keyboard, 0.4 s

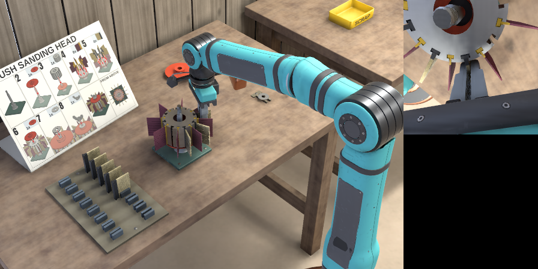R -25 1113 1377, 0 100 0, -33 0 95, 3. Camera 2025, -2 65 76, 100 3 0

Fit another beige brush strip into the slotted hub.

> f1 z10
